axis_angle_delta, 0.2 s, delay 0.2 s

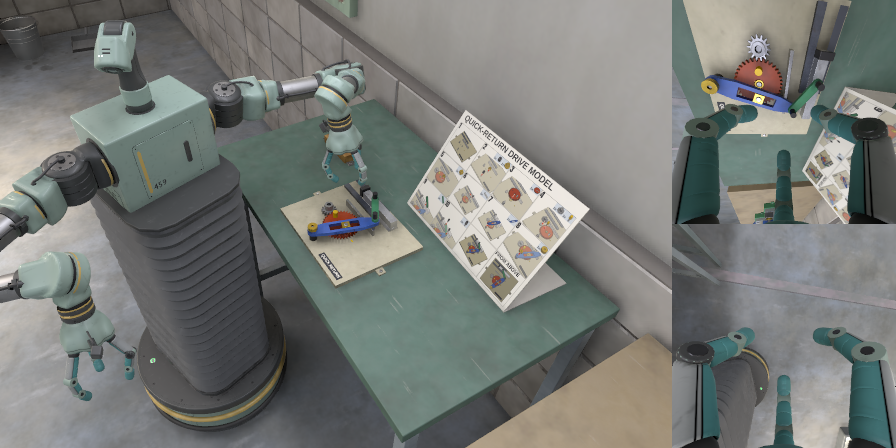R 421 -393 135, 30 -15 -94, -60 -79 -7, 75, tips 0 -46 147, 39 23 146, -39 22 146. L 372 365 174, 18 8 -98, -34 94 1, 69, tips 0 43 147, 37 -21 146, -37 -21 146. Base. Camera 1114 -440 1057, -51 51 -70, 71 70 -1

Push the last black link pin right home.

done
